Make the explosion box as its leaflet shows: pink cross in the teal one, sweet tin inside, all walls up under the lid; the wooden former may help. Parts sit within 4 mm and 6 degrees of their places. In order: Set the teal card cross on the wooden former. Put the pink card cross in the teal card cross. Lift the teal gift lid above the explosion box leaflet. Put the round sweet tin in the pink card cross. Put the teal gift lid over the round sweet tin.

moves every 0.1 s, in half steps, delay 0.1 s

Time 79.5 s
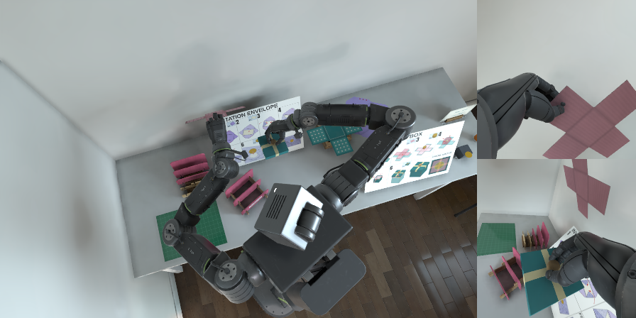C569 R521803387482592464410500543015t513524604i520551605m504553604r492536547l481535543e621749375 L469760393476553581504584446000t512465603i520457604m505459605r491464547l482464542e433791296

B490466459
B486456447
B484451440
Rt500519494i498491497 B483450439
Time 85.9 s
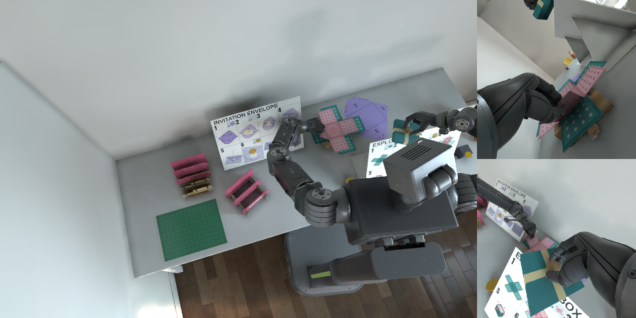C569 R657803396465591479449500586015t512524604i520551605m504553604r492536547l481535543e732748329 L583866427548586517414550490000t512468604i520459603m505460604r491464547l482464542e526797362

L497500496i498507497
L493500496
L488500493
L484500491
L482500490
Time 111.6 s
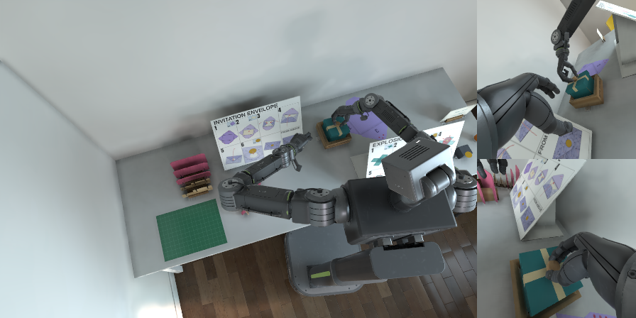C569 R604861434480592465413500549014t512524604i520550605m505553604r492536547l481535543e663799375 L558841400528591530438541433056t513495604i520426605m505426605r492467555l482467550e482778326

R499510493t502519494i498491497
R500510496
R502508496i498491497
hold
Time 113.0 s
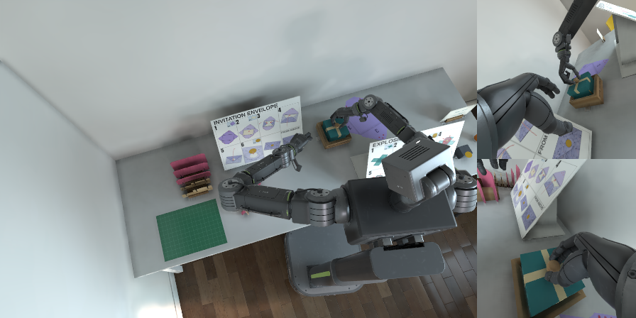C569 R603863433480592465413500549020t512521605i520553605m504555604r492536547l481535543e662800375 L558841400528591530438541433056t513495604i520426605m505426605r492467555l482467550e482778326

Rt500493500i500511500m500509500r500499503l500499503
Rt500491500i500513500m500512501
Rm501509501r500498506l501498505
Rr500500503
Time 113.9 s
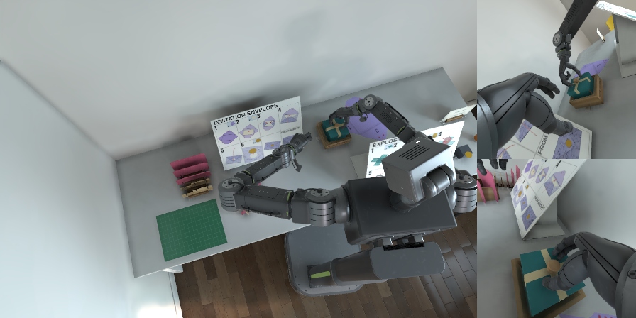C569 R603862433480591465413500549042t512511605i520567605m505567605r492534554l482533549e662800375 L558841400528591530438541433056t513495604i520426605m505426605r492467555l482467550e482778326

R504448488l500500501
R508438481r500499501
R512424470
R515414460
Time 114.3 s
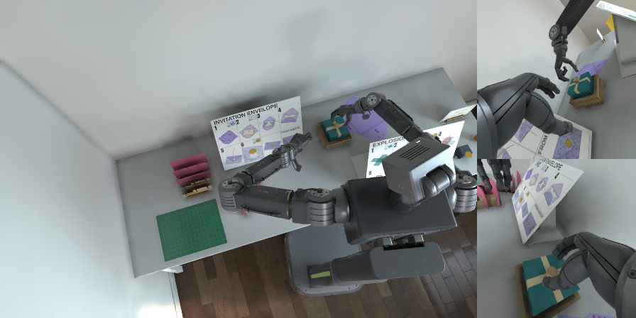C569 R604850430480592465413500549041t512512605i520567605m505567605r492534555l482533550e671800373 L558841400528591530438541433056t513495604i520426605m505426605r492467555l482467550e482778326

R516408454
R517414457
R514424462
R510446473
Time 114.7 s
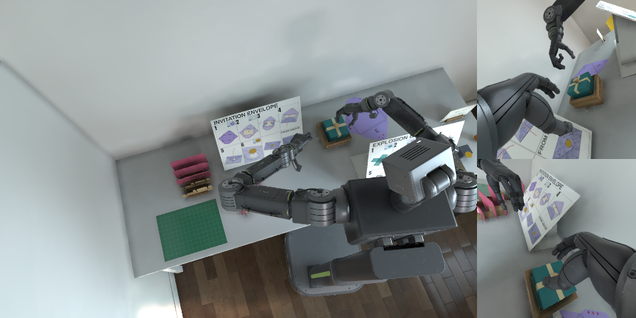C569 R607838424480592465413500549041t512512605i520567605m505567605r492534555l482533550e681798370 L558841399528591530438541433056t513495604i520426605m505426605r492467555l482467550e482778326

R506468485
hold
R502496496
hold
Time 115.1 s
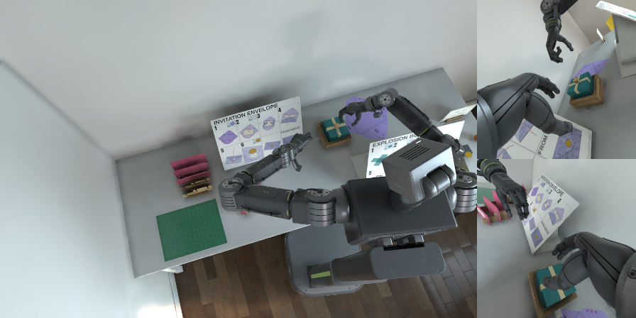C569 R607834423480591465413500549041t512512605i520567605m505567605r492534556l482533550e684798370 L558841400528591530438541433056t513495604i520426605m505426605r492467555l482467550e482778326

hold
hold
hold
hold
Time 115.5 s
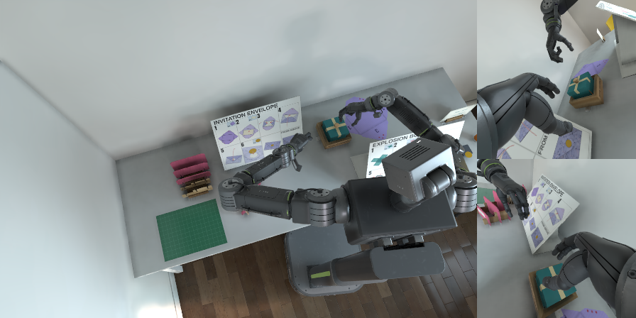C569 R607834422480591465413500549041t512512605i520567605m505567605r492534556l482533550e684798370 L558841400528591530438541433056t513495604i520426605m505426605r492467555l482467550e482778326

hold
hold
hold
hold
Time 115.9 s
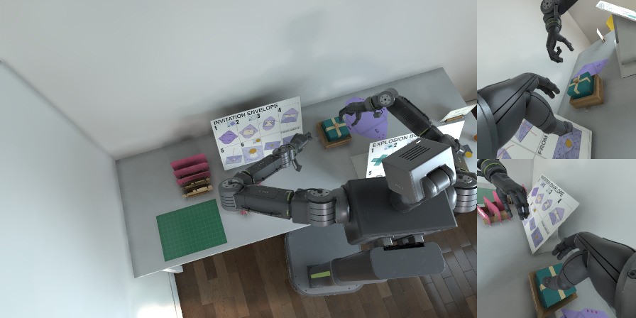C569 R607834422480591464413500549041t512512605i520567605m505567605r492534555l482533550e684798370 L558841400528591530438541433056t513495604i520426605m505426605r492467555l482467550e482778326

done
